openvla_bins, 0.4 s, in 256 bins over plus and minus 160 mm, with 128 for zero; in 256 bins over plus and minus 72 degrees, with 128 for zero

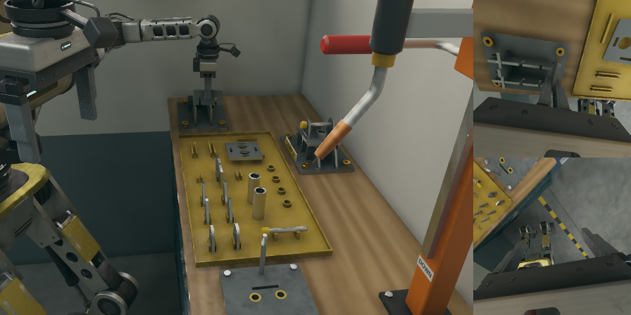R -215 -35 557, -4 86 50, -27 47 -84, 110. L -90 -197 1420, -4 87 49, 5 49 -87, 6. Base. Camera 653, 4 -87 -50

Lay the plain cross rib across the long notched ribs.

128 128 128 128 128 128 255 112 104 170 128 121 124 0 128 128 128
